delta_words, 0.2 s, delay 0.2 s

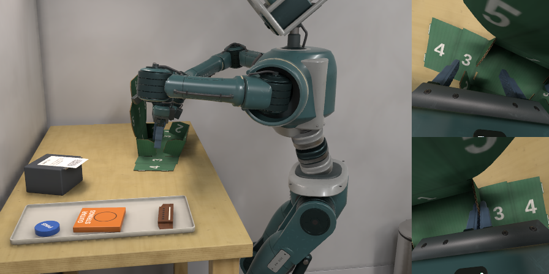R -171 481 1751, -43 90 3, 5 -1 100, 2. L -160 453 1542, -15 99 -3, -15 0 99, 87. Base. Camera 512, 0 27 96, 100 0 0

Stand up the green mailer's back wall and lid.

R right 2 down 8 tipnear 1 tipright 1 open 1 L left 3 up 45 near 57 tipaway 7 cw 4 close 53 B500500500
